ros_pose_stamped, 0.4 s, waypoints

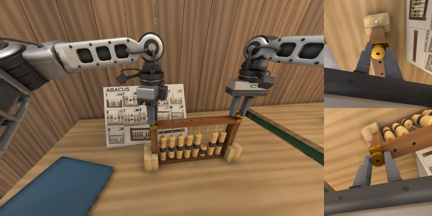R 544 -136 222, 0 0 -100, -28 96 0, 25. L 413 148 221, 0 1 -100, 100 6 0, 23. Base. Head 17 27. Camera 127 28 419, 85 27 -45, 30 -95 0
right_pose: {position: {x: 0.5437, y: -0.1361, z: 0.2219}, orientation: {x: -0.140, y: 0.990, z: -0.001, w: 0.000}}
right_gripper: {position: 0.0247}
left_pose: {position: {x: 0.4135, y: 0.1481, z: 0.2210}, orientation: {x: -0.686, y: -0.728, z: -0.002, w: 0.002}}
left_gripper: {position: 0.0232}
base: {forward: 0.0000, left: 0.0000, turn_left: 0.000}
head: {pan: 0.302, tilt: 0.471}

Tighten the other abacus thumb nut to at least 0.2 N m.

right_pose: {position: {x: 0.5427, y: -0.1364, z: 0.2219}, orientation: {x: 0.280, y: 0.960, z: -0.001, w: 0.000}}
right_gripper: {position: 0.0000}
left_pose: {position: {x: 0.4130, y: 0.1468, z: 0.2220}, orientation: {x: -0.924, y: -0.382, z: -0.002, w: 0.002}}
left_gripper: {position: 0.0001}
base: {forward: -0.0002, left: 0.0001, turn_left: 0.000}
head: {pan: 0.300, tilt: 0.472}
